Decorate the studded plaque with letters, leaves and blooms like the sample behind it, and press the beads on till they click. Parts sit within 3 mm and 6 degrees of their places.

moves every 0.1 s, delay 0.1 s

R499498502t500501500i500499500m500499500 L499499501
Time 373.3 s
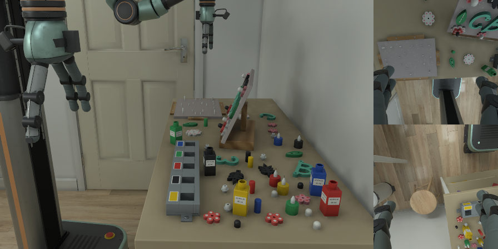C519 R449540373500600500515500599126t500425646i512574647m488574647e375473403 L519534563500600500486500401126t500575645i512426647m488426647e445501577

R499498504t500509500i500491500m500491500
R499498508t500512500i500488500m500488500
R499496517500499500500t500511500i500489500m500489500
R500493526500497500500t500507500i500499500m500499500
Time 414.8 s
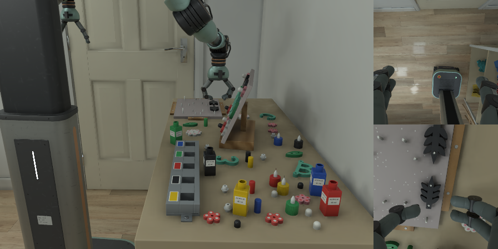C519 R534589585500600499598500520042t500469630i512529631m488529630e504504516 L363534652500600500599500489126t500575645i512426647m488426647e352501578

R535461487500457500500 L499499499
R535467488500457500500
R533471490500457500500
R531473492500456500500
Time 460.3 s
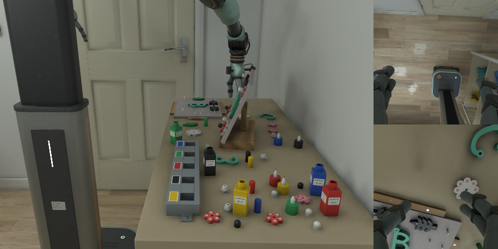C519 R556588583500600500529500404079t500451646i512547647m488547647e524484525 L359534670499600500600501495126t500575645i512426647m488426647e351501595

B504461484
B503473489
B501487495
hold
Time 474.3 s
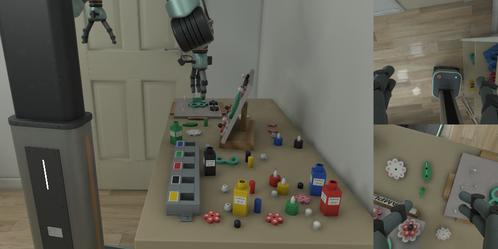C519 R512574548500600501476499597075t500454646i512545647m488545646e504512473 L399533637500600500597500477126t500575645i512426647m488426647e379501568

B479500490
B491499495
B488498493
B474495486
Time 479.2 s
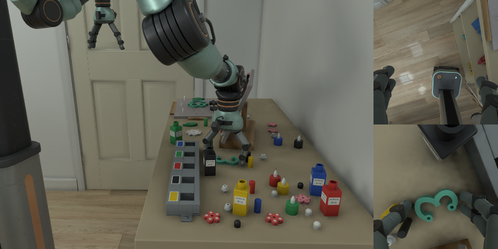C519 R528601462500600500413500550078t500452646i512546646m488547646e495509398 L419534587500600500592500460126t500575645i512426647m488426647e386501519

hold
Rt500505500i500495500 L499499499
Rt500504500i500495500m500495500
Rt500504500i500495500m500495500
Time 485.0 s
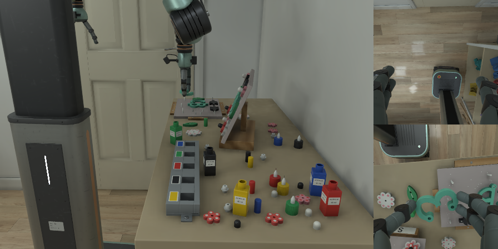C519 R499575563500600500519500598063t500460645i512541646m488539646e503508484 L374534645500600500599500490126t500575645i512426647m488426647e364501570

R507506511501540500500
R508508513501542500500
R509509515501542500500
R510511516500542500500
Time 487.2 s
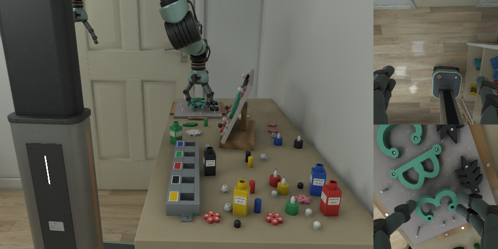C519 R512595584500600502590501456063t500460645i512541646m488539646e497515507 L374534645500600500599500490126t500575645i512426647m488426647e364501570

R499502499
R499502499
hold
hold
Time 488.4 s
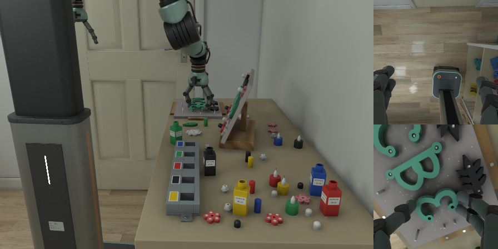C519 R512597584500600502590501456063t500460645i512541646m488539646e497515508 L374534645500600500599500490126t500575645i512426647m488426647e364501570

hold
hold
R499499499
hold
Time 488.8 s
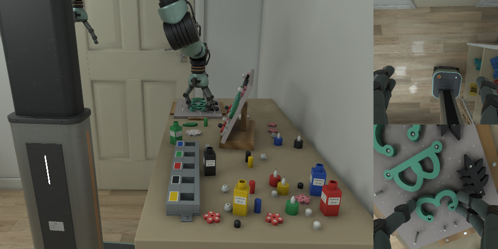C519 R512598584500600502590501456063t500460645i512541646m488539646e496515508 L374534645500600500599500490126t500575645i512426647m488426647e364501570

hold
Rt500505500i500496500m500496500
Rt500501500i500499500m500500501
R499498499t500499500i500502500m500502500
Rt500497500i500503500m500503500
Rt500496500i500504500m500504500
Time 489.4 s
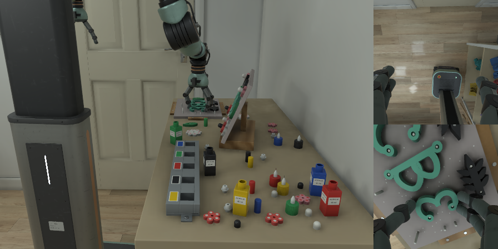C519 R512598584500600502590501456066t500459646i512542647m488541647e496515508 L374534645500600500599500490126t500575645i512426647m488426647e364501570

Rt500496500i500504500
Rt500497500i500502500m500503500
Rt500498500
R500495499i500499500
R499490499
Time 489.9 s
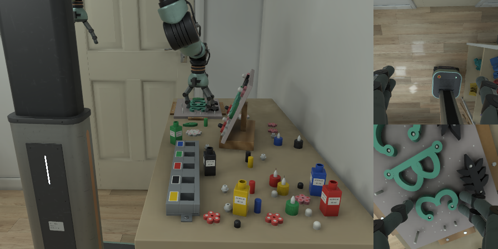C519 R512597584500600502590501456074t500454646i512546647m488545647e496515508 L374534645500600500599500490126t500575645i512426647m488426647e364501570

R499486499500498500500
R499485499500494500500
R500487499500487500500
R500490499499480500500
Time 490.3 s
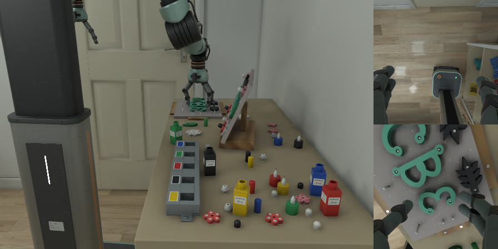C519 R512592584500600502592501461074t500454646i512545647m488545647e498515507 L374534645500600500599500490126t500575645i512426647m488426647e364501570

R500492499499472500500
R500492499500466500500
R501492498500462500500
R501492497499460499500
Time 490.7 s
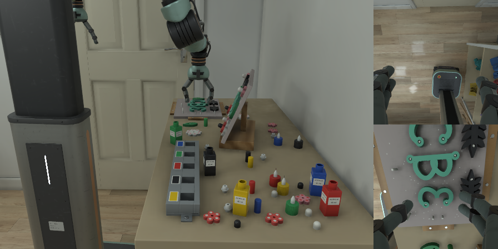C519 R512590584499600501600501502074t500454646i512545647m488545647e499514506 L374534645500600500599500490126t500575645i512426647m488426647e364501570

R502490497499460499500
R502489496499461499500
R502489496500461500500
R501489496500463500500
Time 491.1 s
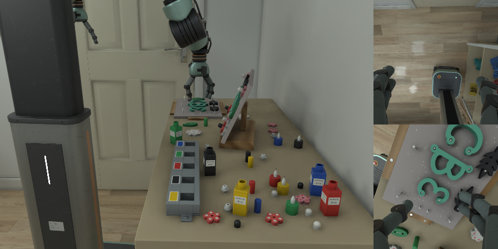C519 R513585583500600500580500561074t500454646i512545647m488545647e502513505 L374534645500600500599500490126t500575645i512426647m488426647e364501570

R502491497500468500500
R501493498500475500500
R500495498500482500500
R499497498500489500500
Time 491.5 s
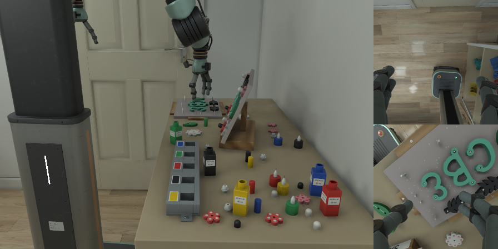C519 R514583582500600500553500585074t500454646i512545647m488545647e503512504 L374534645500600500599500490126t500575645i512426647m488426647e364501570

R500498499500495500500
hold
hold
R499499499
B500501499
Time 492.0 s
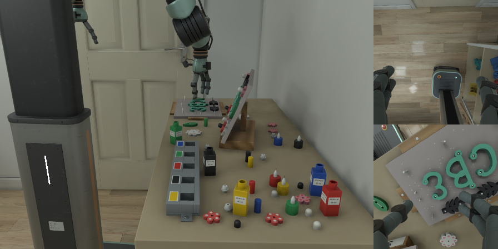C519 R514582582500600500547500588074t500454646i512545647m488545647e504512504 L374534645500600500599500490126t500575645i512426647m488426647e364501570

B496508494
B490522485
B484537475
R494496496500500499500 B481547467
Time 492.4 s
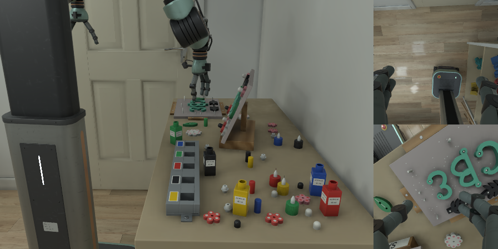C519 R512583577499600500550501587074t500454646i512545647m488545647e500512500 L375534644499600499599501487126t500575645i512426647m488426647e361501570

B479551465
B480548467
B483539473
B490525482
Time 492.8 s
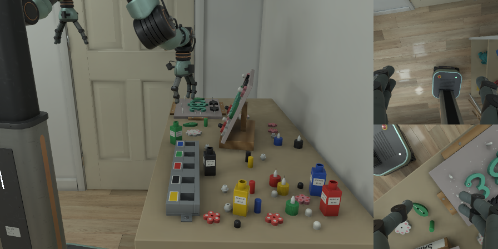C519 R496582560501600500558500582074t500454646i512545647m488545647e479512486 L364534640500600500597500477126t500575645i512426647m488426647e347501568

hold
hold
hold
hold
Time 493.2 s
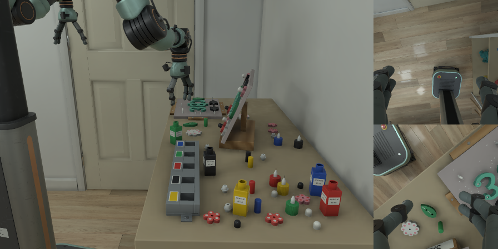C519 R494583558500600499560500580074t500454646i512545647m488545647e472512482 L365534640500600499597500475126t500575645i512426647m488426647e344501568

hold
R495496498
hold
hold
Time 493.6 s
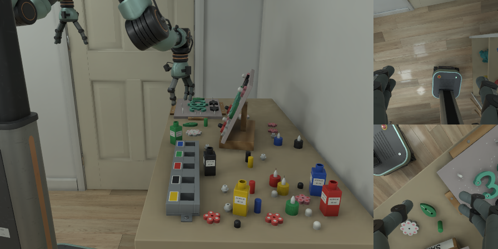C519 R494582557500600500560500580074t500454646i512545647m488545647e473512482 L364534640500600500597500475126t500575645i512426647m488426647e344501568

hold
hold
R501500498500497500500t500501500i500498500m500499500
R501500495500492500500t500510500i500490500m500490500
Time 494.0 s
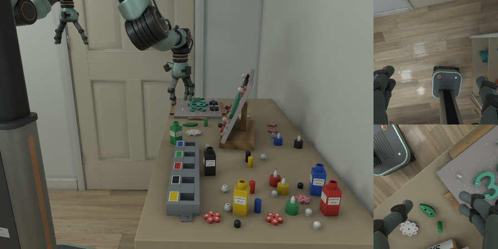C519 R494583558500600499559500580074t500454646i512545647m488545647e472512482 L365534640500600500597500475126t500575645i512426647m488426647e344501568

R504503490500485500500t500512500i500488500m500488500
R509508484500479500500t500512500i500488500m500488500
R516515477500472500500t500511500i500488500m500488500
R519520472500466500500t500504499i500497499m500497499
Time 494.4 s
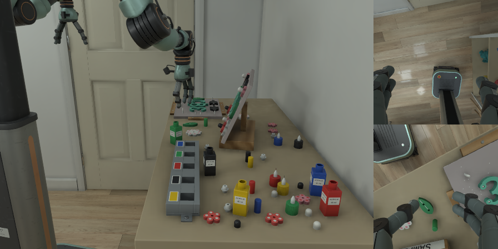C519 R497585553500600499539501592051t500466646i512533647m488534647e474511479 L365534640500600500597500475126t500575645i512426647m488426647e344501568

R518521474500468500500t500503500i500498500m500497500
R513519480500474500500t500502500i500499500m500498500
R508515486500481500500t500506499i500496499m500495499
R503510493500488500500t500501500i500499500m500499500
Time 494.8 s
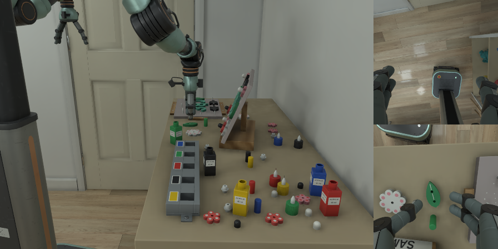C519 R504594543500600499498501600042t500471646i512529646m488529647e478508474 L365534640500600500597500475126t500575645i512426647m488426647e344501568

R500504498500494500500t500504499i500497500m500497499
Rt500499501i500499501m500499501
Rt500503500i500499500m500498500
Rt500499500m500500501
R499499499t500499500
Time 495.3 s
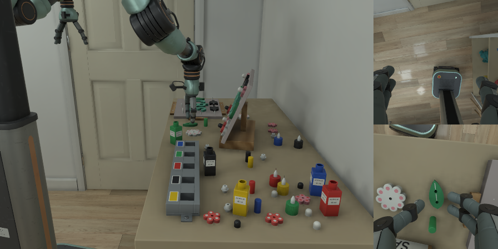C519 R505596543500600499490501599035t500474645i512527646m488526647e477508474 L365534640500600500597500475126t500575645i512426647m488426647e344501568

R499503500501501499500
R498507500
R498509500
R499509500500501500500
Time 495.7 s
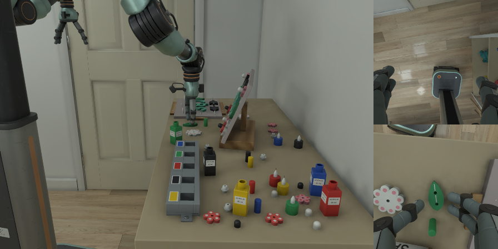C519 R505598543500600500491500600037t500473645i512527646m488527647e477508475 L365534640500600500597500475126t500575645i512426647m488426647e344501568

R499507500
R499505499
R499502499
hold
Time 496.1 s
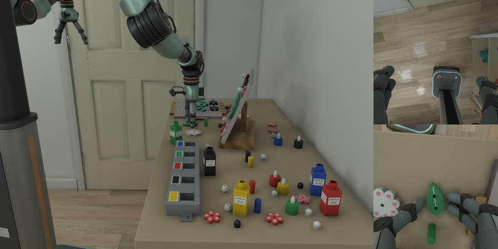C519 R505601543500600500491500600037t500473645i512527646m488526647e475510476 L365534640500600500597500475126t500575645i512426647m488426647e344501568

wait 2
Rt500505500i500496500m500495500
hold
Rm500494500
Rt500505500i500496500m500494500
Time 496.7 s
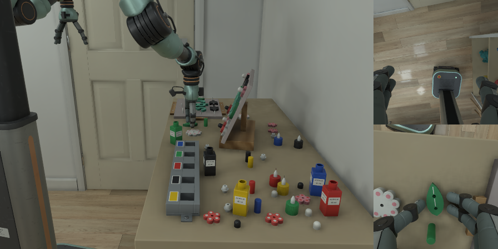C519 R505601543500600501491500600032t500476645i512524646m488524647e475510476 L365534640500600500597500475126t500575645i512426647m488426647e344501568

Rt500505500i500496500m500494500
Rt500505500i500496500m500494500
Rt500500499i500496501m500499500
Rt500501499i500500501m500498499
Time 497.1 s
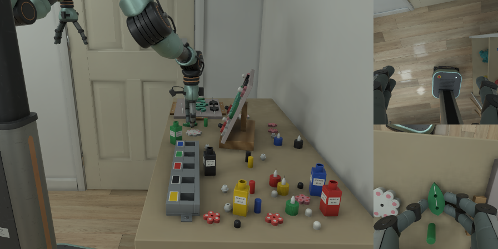C519 R505601543500600500491500600024t500480646i512521646m488520647e475510476 L365534640500600500597500475126t500575645i512426647m488426647e344501568

Rt500505498i500498499m500496498
Rt500508498i500497498m500494498
R499498498
R499492499i500496499
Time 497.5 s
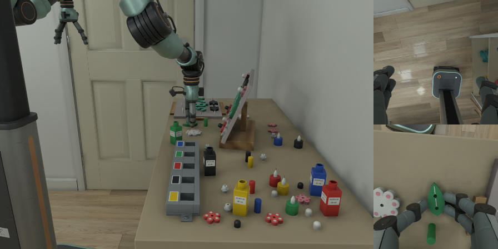C519 R505601543500600500491500600023t500480645i512520646m488519646e475510476 L365534640500600500597500475126t500575645i512426647m488426647e344501568

R499489500500503500500
R500490500500509500500
R500491501500518500500
R500491504500526500500
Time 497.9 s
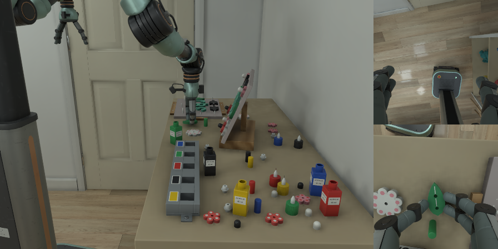C519 R505598543500600500500500600022t500480645i512520646m488519646e477508475 L365534640500600500597500475126t500575645i512426647m488426647e344501568

R501489508500534500500
R502488512500539500500
R503488514500542500500
R503489515500543500500
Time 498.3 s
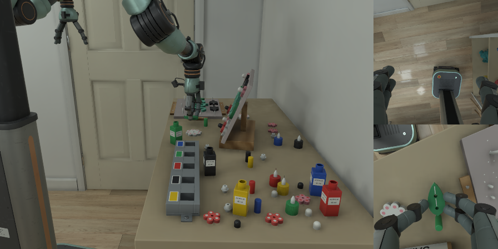C519 R506594546500600500541500591022t500480645i512520646m488519646e477508477 L365534640500600500597500475126t500575645i512426647m488426647e344501568

R503490515500544500500
R503490515501544499500
R503491515501545499500
R502492514501544500500
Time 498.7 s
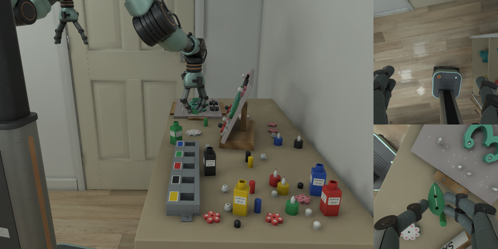C519 R507591553500600500587500550022t500480645i512520646m488519646e478509482 L365534640500600500597500475126t500575645i512426647m488426647e344501568

R503494514500544500500
R503496514500545500500
R503497514500544500500
R502499513501543500500
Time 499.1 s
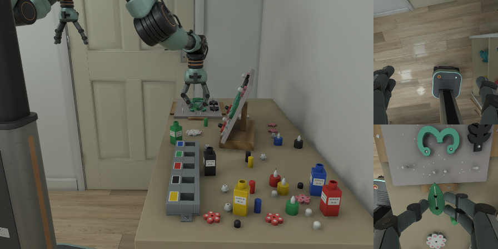C519 R509589559500600500599500489022t500480645i512520646m488519646e478509488 L365534640500600500597500475126t500575645i512426647m488426647e344501568

R502500512501543500500
R502501511500544499500
R502502511500545499500
R501503511501544500500
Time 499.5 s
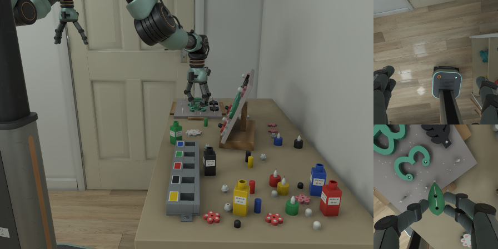C519 R510589565500600500574500433022t500480645i512520646m488519646e477510495 L365534640500600500597500475126t500575645i512426647m488426647e344501568

R502504509501543500500
R501505507500540500500
R500505506500536500500
R500505504500529500500
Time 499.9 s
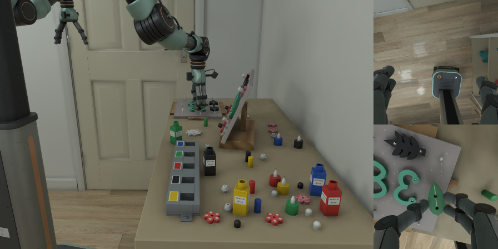C519 R511591569500600500523500403022t500480645i512520646m488519646e476510501 L365534640500600500597500475126t500575645i512426647m488426647e344501568

R500504501500520499500
R499505499500511499500
R499504499501505500500
hold
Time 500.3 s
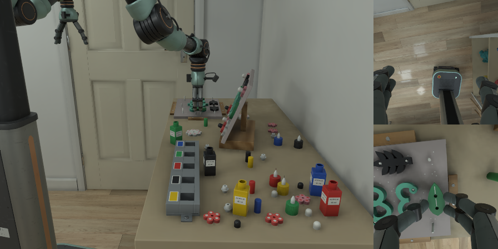C519 R512594570501600500491500400022t500480645i512520646m488519646e475510503 L365534640500600500597500475126t500575645i512426647m488426647e344501568

hold
hold
R498499500500499500500
R497500501500498500500
R497501500
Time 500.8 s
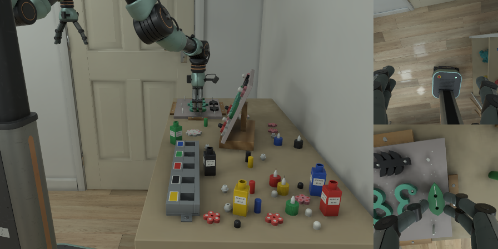C519 R512595570500600500490500400022t500480645i512520646m488519646e475510504 L365534640500600500597500475126t500575645i512426647m488426647e344501568

R499502500
R499502499
R499502499
hold
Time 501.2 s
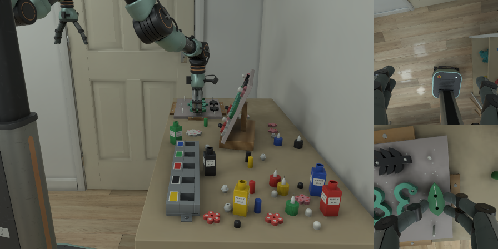C519 R511596571500600500492500400022t500480645i512520646m488519646e475510505 L365534640500600500597500475126t500575645i512426647m488426647e344501568

hold
hold
R499501499
R499504499
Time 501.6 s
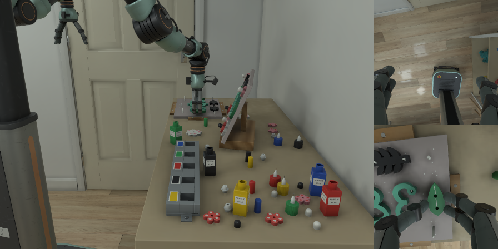C519 R511596570500600500492500400022t500480645i512520646m488519646e474510505 L365534640500600500597500475126t500575645i512426647m488426647e344501568

R499504499
hold
R499500499
hold
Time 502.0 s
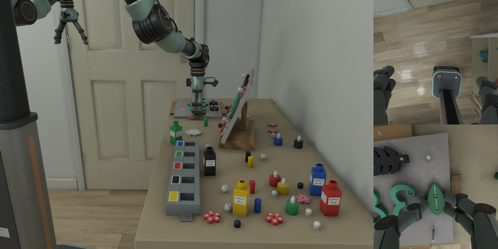C519 R511598570500600500492500400022t500480645i512520646m488519646e474510506 L365534640500600500597500475126t500575645i512426647m488426647e344501568

hold
R499498499t500505499m500497500
Rt500502500i500499500m500499500
Rt500499500i500501500m500501500
R500498499t500498500i500502500m500502500
